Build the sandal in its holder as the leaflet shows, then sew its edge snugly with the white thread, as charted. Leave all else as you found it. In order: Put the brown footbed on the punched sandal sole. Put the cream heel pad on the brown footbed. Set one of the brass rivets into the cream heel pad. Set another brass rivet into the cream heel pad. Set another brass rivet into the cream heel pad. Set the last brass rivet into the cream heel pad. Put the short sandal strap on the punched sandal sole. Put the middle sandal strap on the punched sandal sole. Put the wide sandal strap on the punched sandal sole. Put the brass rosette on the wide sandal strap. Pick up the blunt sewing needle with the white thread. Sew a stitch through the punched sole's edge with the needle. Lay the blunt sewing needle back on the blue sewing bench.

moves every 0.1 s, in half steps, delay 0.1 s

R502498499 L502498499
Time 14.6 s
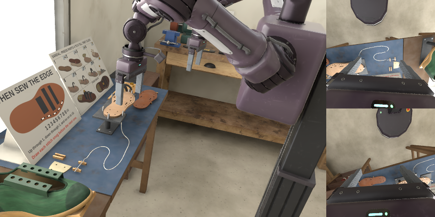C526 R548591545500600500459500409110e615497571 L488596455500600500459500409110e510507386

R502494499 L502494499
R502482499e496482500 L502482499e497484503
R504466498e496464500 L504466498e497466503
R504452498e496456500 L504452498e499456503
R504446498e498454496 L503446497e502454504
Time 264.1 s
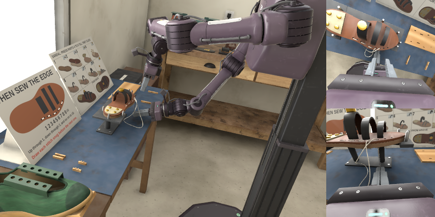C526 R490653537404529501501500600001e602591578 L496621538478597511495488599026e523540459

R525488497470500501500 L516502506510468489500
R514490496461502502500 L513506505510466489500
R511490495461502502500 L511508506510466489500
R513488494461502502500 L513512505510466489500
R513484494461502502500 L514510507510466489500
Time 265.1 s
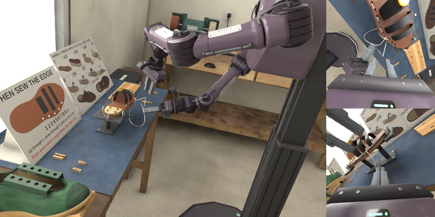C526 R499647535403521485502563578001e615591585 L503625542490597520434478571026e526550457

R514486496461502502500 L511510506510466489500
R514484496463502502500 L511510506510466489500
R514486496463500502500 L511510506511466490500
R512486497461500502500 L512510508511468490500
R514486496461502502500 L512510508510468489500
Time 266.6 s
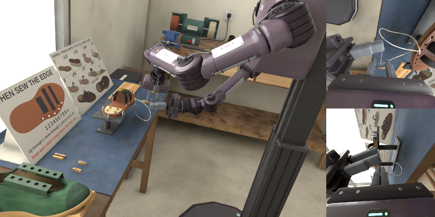C526 R506639534403503478501600509001e626591582 L508639548493594535401490507026e535566452

hold
L503498497500500500474
hold
hold
hold
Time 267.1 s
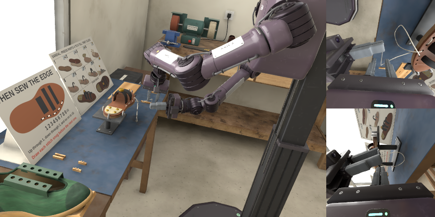C526 R506639534403503478501600509001e626591582 L508639548493594535401490507019e535566452

hold
hold
hold
hold
hold
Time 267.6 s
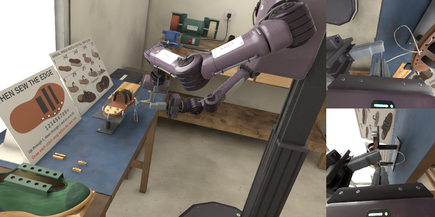C526 R506639534403503478501600509001e626591582 L508639548493594535401490507002e535566452

hold
R499500498500502500511
hold
hold
R502498499
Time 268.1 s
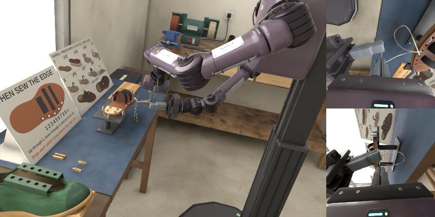C526 R506639534402503478501600509007e626591582 L508639547493594535401490507002e535566452

R504498500
R529498504 L501496497
R556496511 L502492495
R560490514507496497500 L504488480
R543484517514492491500 L506486460501500502500
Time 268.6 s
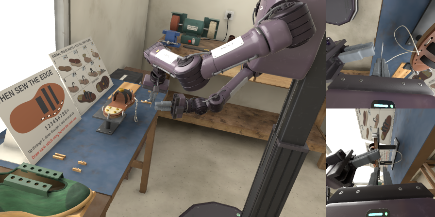C526 R514639536402504478501600510012e630590584 L508638547493594535401490507002e535566451

R528480518518488487500 L505488436501504506500e497496433
R518476516524486485500 L506490418501508513500
R511474515527486483500 L507496411500514520500
R509474514527484483500 L509504410498518525500
R502478514527484483500 L511506414500520529500
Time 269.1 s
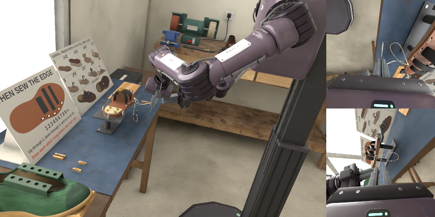C526 R520633541407522470513594531012e634579601 L509636527484592536403478514001e536565431

R498482514527486483500 L511506414501522530500
R492486510527486483500 L509506414500522529500
R488488508527484483500 L509506414502520528500
R484490508527484481500 L510506416502520528500
R482492508527486481500 L509504414500520529500
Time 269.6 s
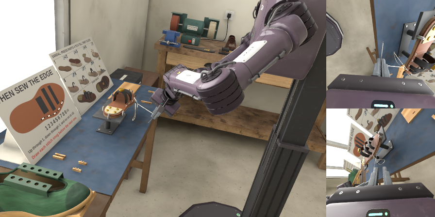C526 R518629544418546466521580557012e629569613 L512638504468585541418453532001e546559404

R480492509527486483500 L508504417501520530500
R479492507527484483500 L510504416501522530500
R479492507527484481500 L511504415501522530500
R478492510527486481500 L510504416501520530500
R478492510527486481500 L510504416501520530500
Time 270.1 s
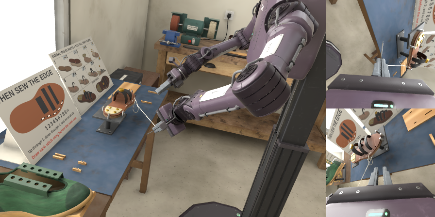C526 R511627547432567470523558578012e619566616 L514639480454574549441433546001e561548384

R480492509527484481503 L510504416501520530500
R481492511527484481500 L510502418501520530500
R479492512527486481500 L510504418501520530500
R479492512527486481500 L513504419500522529500
R481492511527484483503 L513502419500520529500
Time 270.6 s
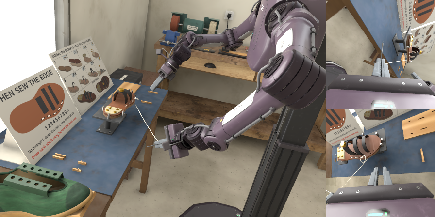C526 R505625550449584481519533592015e602567613 L516640457446560559472421554001e571538376

R482490513529484482495 L512502431500516524500
R482490513528486480500 L511502447502514519500
R482490513527486481500e413472465 L507502464501508511500
R482490513525486482500e418460470 L508500479
R490492511516490488500e446470479 L507498490
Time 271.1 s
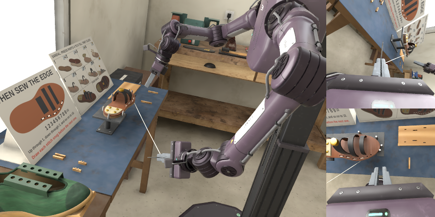C526 R499623553466594498509505599010e580564605 L518641442444550566493418556001e574535375

R500496504e480490490
R505498502
hold
hold
hold
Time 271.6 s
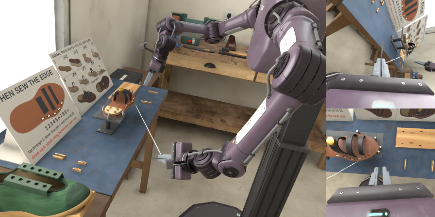C526 R498622554469595502506500600010e574561602 L519641441444550566493418556001e575535374

L501500502
R501500502 L502500504
hold
hold
hold
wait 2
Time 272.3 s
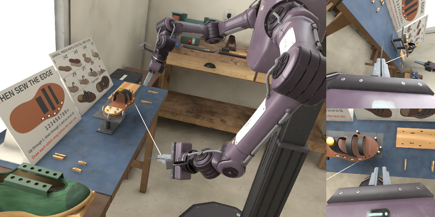C526 R498622554469595502506500600010e574561602 L519641441444550566493418556001e575535375

hold
L500500529493500508500
L496500557485500516500
L494500582481500522500e476536515
L493502594476500524500
L492502596474500525500
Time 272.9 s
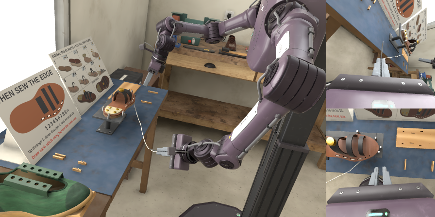C526 R498622554469595502506500600010e574561602 L518642455438550561503424565001e572540377

L494502596474500525500
L494500597475500527500
L494502597477502526500
L494502596477502526500
L492500596475500527500e477580579
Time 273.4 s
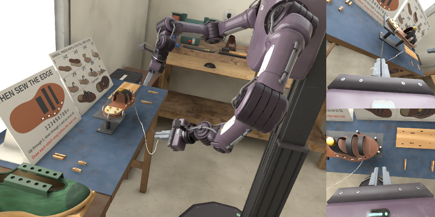C526 R498622554469595502506500600010e574561602 L515643481427546550520445581001e566560388

L493500598474500525500
L493500598474500525500
L494500596475500527500
L495500595475500527500
L494500596474500525500
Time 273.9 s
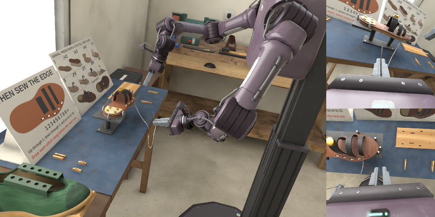C526 R498622554469595502506500600010e574561602 L512643508416537540531472591001e562580412

L491500595476500524500e503538616
L483504587478500524500e504526613
L473510574480500523500
R502498499 L463518557486500513500
L454524543
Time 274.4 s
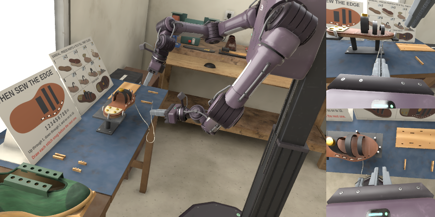C526 R498622555469595502506500600010e574561602 L507646532409525533534499594001e565590443

L446528532
L445528523
L449526519
L460520514
L479510507
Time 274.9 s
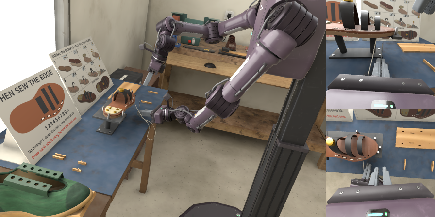C526 R498622555469595502506500600010e574561602 L492653540409525533534500594001e565589458

hold
hold
hold
hold
hold
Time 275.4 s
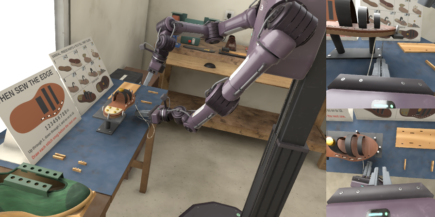C526 R498622554469595502506500600010e574561602 L491654541409526533534500594001e565589461

L501498497
R503498497
hold
hold
hold
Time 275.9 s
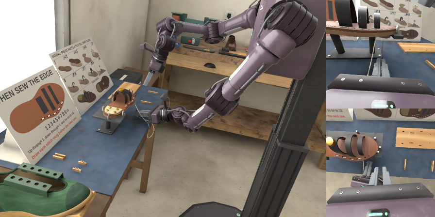C526 R498622554469595501506500600010e574561602 L490654541409526533534500594001e565589461

R493508475e479490488 L493498499501500502500
R485520454e463480477 L484496499
R481524445e459482468 L480496500503502501500
R481524445 L480496500
R480520461 L487498500
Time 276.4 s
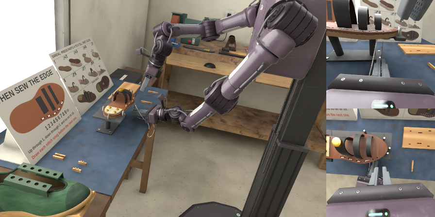C526 R494627545469595502506500600010e568558598 L487654541409525534535499594001e565588462

R479514479 L496496500
R476510491501500502500 L502494499
R476508496 L502492499
R486504498 L501490497
L501488497
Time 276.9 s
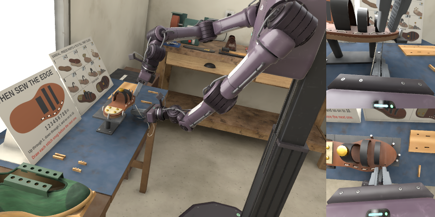C526 R487631541469595502506500600010e563558591 L485653542409525534535499594001e564588463

R502498499 L501486497
L502486499
hold
hold
hold
hold
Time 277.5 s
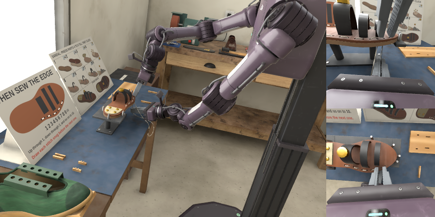C526 R487631541469595502506500600010e563558591 L485651541409525534535499594001e562587460

L504484498
L504472498
L501470497
L501470497498500501500
L502470499
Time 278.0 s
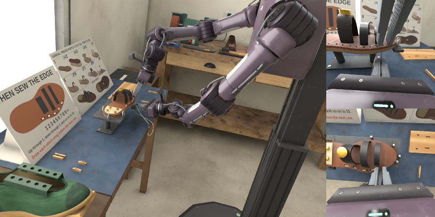C526 R487631541469595502506500600010e563558591 L485646541409525534535500594001e560587457

L502472499
L501482497
hold
L502498499501500502500
R502498499500500500490
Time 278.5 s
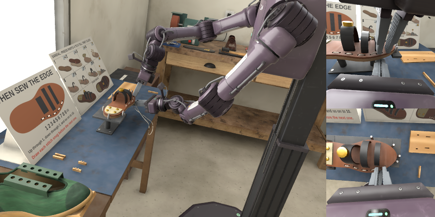C526 R487631541469595502506500600010e563558591 L485641541409525534535500594001e558586453

hold
hold
hold
hold
hold
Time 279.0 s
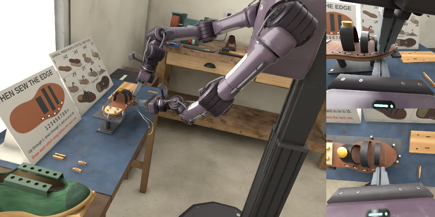C526 R487631541469595502506500600002e563558591 L485641542409524534535500594001e558586454

L501498497500500500511
hold
hold
hold
hold
hold
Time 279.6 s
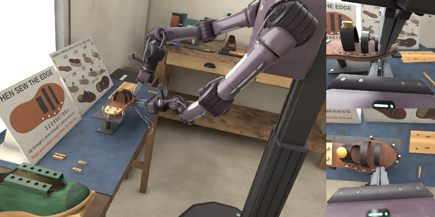C526 R487631541469595502506500600001e563558591 L485641541409524534535500594012e558586454

R503494497 L507496497
R503470497 L530490488
R501446497 L554484479502500499503
R502434499 L555478472507508497500
R504436498e481458507 L544478471511516495508e482488429
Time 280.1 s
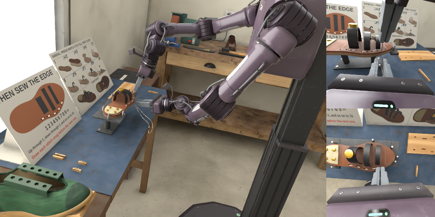C526 R487623541469595502506500600001e562557592 L493639539410525535536499593012e559587449

R507456497489504496500e490458520 L528478469516520492500e475478421
R509476500476510496500e508474532 L520478473520524491512
R512492501469512495500e518482538 L519476474522526490500
R513496500466512494500e524492537 L520474476522528490505
R515498500464514494500 L519472478522528490500
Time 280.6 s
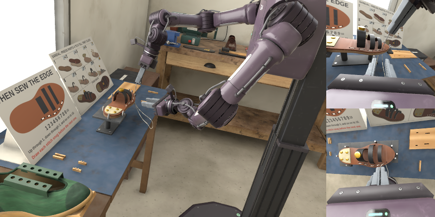C526 R489615541472595487513518598001e563548599 L500633531422524557554480582029e554581427

R514498498464514494500 L517474483522526490500
R513498500464512494500 L513478494522526490500
R513498500464512494500 L510482502522528490500
R513498500464512494500 L507484506522528490500
R512496501466514494500 L508486507522528490500
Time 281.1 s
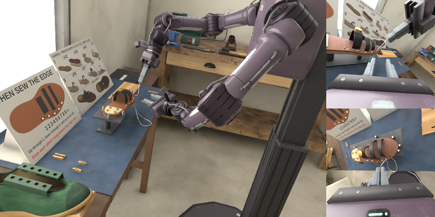C526 R492615541473587459527547584001e573552607 L503627529441517579569459560029e550573413

R513496500466514494500 L506484508522528490500
R513496500464512494500 L506484508522528490500
R514496502464512494500 L507482510522528490500
R512496503464514494500 L507482510522526490500
R512496501464514494500 L507482510520526491500
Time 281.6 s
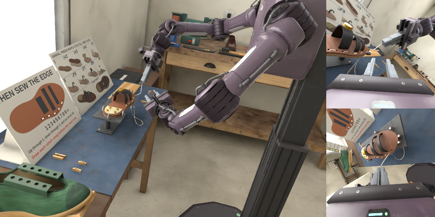C526 R495614542471571436540570560001e584557612 L505623531465503594576442530029e548570412

R512494501464512494500 L507482510522528490500
R511494504466512494500 L505480511522528490500
R511494504466514494500 L507482510522528490500
R512494503464514494500 L506480508522526490500
R512494503465514496500 L508484507520524491500
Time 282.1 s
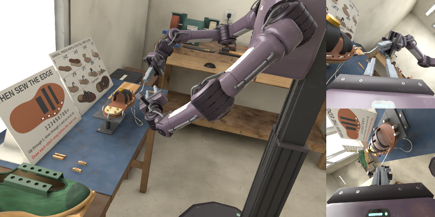C526 R498613543466549420550582528001e594563614 L506618534490485598573431497029e547572418

R511492504465514496500 L504488505513516494500
R511492504464512494500
R511494504466512494500 L501498497
R510494502469512495500 L499498498
R507494501479508497500 L487490501
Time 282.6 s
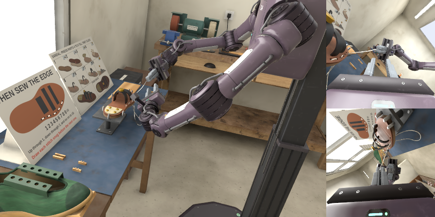C526 R500611544457523413556583494001e603569612 L506616535499478598569429485029e547575424

L476482505
L469480504
L469484504
L484490503
L498494501
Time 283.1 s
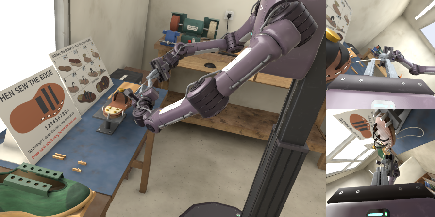C526 R500611545455518412556582488001e605571611 L499613537499478598569429485029e545574426

hold
L503498497500500500486
L501498497
hold
hold
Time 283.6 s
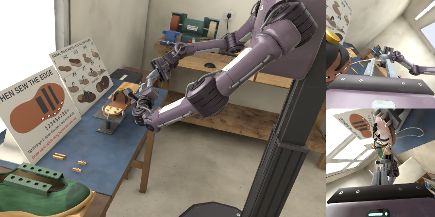C526 R501611545455518413556582488001e605571611 L499613537499478598569429485028e545574426

hold
hold
L504498498501500502485
hold
L502498499500500500500
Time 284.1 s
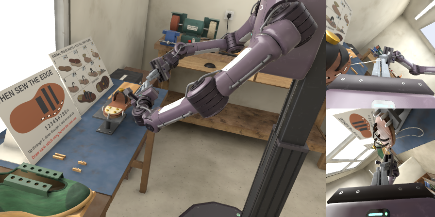C526 R501611545455518412556582488002e605571611 L499613537499478598570430485002e545574426

hold
hold
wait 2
R504500498500500500511
hold
hold
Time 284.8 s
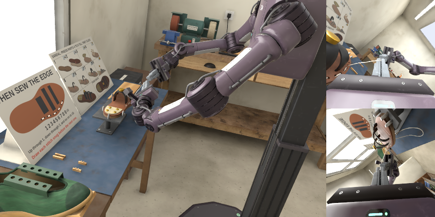C526 R501611545455518412556582488001e605571611 L499613537499478598569430485001e545574426

hold
R501498497
hold
R512498501 L501498479
R529498506 L500498452
R536502510506500504500 L503502426497498497500
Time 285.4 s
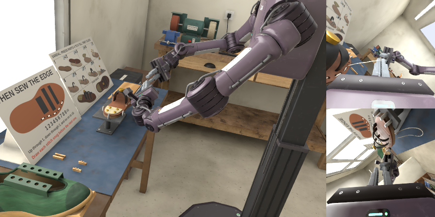C526 R501611545455518412556582488012e606571611 L499613536499478598569430485001e545573425

R527508512515502508500 L514508412492494493500
R516512510521502512500 L525514402488492488500
R508516507527502516500 L531518400486492484500
R501518506531502519500 L533518401486490484500e525456426
R500522509533504518500 L534518403484490485500
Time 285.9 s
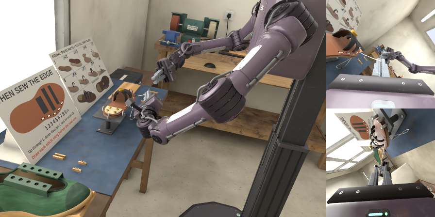C526 R507614548452527417549587500012e613567615 L503616512492487599564423495001e550566405

R498522510533504518500 L534518403484490485500
R498520510533502518500 L536520402484492485500
R498518510531502519500 L534518403484492485500
R498518510531504519500 L534518403484490485500
R499520512533504518500 L535518404484490485500
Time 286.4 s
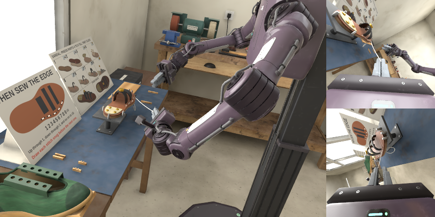C526 R506620551444542429533590527012e615565617 L512621485482505598551415514001e560552387

R499520512533504518500 L535518409486492484500
R499518512530504517500 L529516420488492488500
R499518512532504516500 L521510440490494492500
R497518512533502518500 L516506459
R497518512531502519500 L512500474499500498500
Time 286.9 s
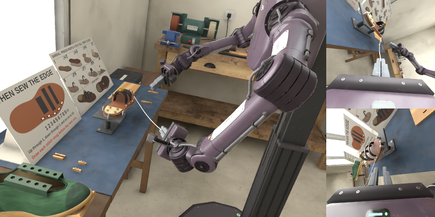C526 R505626554434551445520583553012e618564618 L520626461475520595539412529001e569540378

R498518510531504519500 L508498488
R499516512533504518500
R499516512533504518500
R496514511531504519500
R497514508531502519500 L502498499
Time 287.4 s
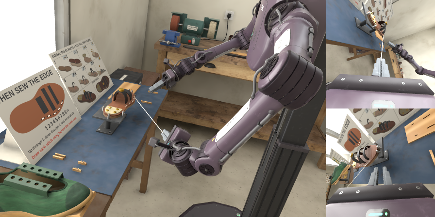C526 R504631557423553463509565575012e620566616 L521626458475521595538412529001e570539377

R495514509533502518500
R494516507533504518500
R492516506531504519500
R490518502531504519500
R487518501533504518500
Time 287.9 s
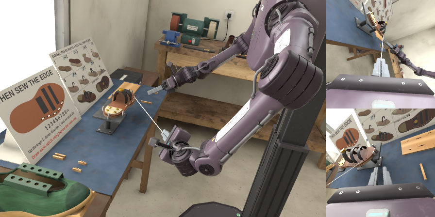C526 R502635559414547481502540591012e620572611 L521626458475521595538412529001e570539377

R484518499533502518500
R483516497531502519500
R482516495531504519500
R482516495531504519500
R489510496525502515500
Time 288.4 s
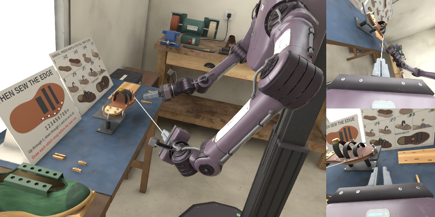C526 R497641558407535496500511599012e616581601 L521626458475521595538412529001e570539377

R497504499512502508500
hold
hold
hold
hold
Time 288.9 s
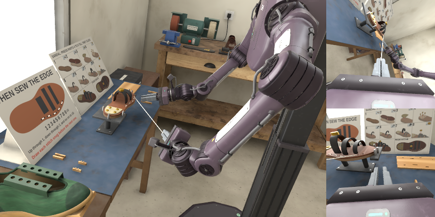C526 R495642558404529501501499600012e613584597 L521626458475521595538412529001e570539377

R502498504 L503500501
hold
R502500504 L503498503
hold
L503498501
hold
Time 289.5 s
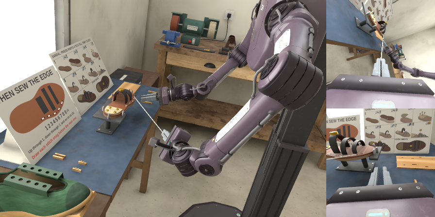C526 R495642558404529501501500600012e613584597 L521626458475521595538412529001e570539377

L496496515494498501500
L487494539482498499500
L480490562473498499500
L478490576467496500500
L475490580464496499500
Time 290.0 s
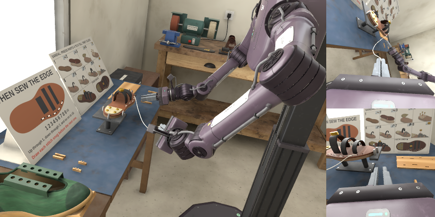C526 R495642558404529501501500600012e613584597 L517625468474534590537417542001e570536376

L474488578464498499500
L474486578462498500500
L474486578462496498500e445516530
L474486578463496497500e432520543
L474488578464496499500e420522557
